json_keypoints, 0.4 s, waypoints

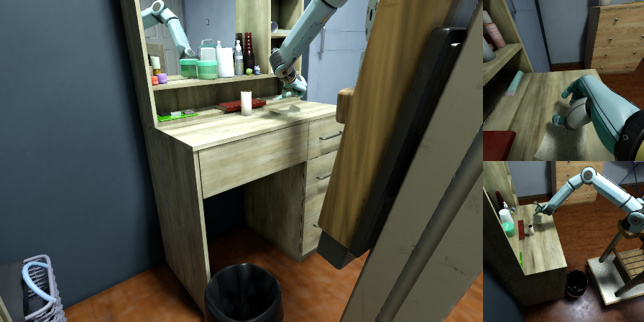R 903 -521 819, 61 -25 -75, -31 -95 6, 27, tips 15 18 125, 15 76 126, 6 44 74, -10 40 66, -22 39 60. Camera 49 384 1002, 75 -55 -37, -60 -80 -4
{"arm": {"points": [829.3, -490.5, 909.1, 910.3, -498.5, 817.9, 895.7, -542.8, 820.8], "thumb": [15.2, 18.1, 124.8], "index": [15.2, 76.0, 125.7], "middle": [5.9, 43.7, 74.3], "ring": [-9.9, 40.2, 66.4], "little": [-21.6, 38.9, 59.9]}}

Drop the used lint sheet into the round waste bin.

{"arm": {"points": [838.9, -491.6, 904.7, 919.7, -501.0, 813.3, 903.2, -545.3, 815.6], "thumb": [15.2, 18.0, 124.8], "index": [15.2, 76.4, 125.6], "middle": [5.9, 43.7, 74.6], "ring": [-10.0, 40.8, 66.1], "little": [-21.4, 38.9, 59.9]}}
